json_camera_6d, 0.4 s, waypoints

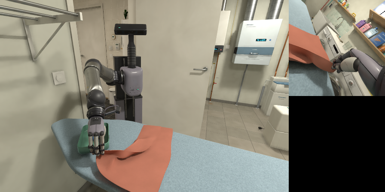R -146 185 464, 6 100 2, 22 0 -97, 0, tips 11 38 105, 18 43 106, 3 43 108, -11 38 102. Camera 1279, 1 -94 -33
{"arm": {"position": [-0.146, 0.185, 0.464], "rotation": [0.973, -0.067, 0.221, 0.222, 0.005, -0.975], "gripper": 0.000, "thumb": [0.011, 0.038, 0.105], "index": [0.018, 0.043, 0.106], "middle": [0.003, 0.043, 0.108], "ring": [-0.011, 0.038, 0.102]}}

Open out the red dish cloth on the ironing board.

{"arm": {"position": [-0.175, 0.196, 0.444], "rotation": [0.954, -0.090, 0.285, 0.285, -0.008, -0.958], "gripper": 0.000, "thumb": [0.017, 0.071, 0.086], "index": [0.015, 0.021, 0.095], "middle": [0.004, 0.029, 0.100], "ring": [-0.011, 0.038, 0.102]}}
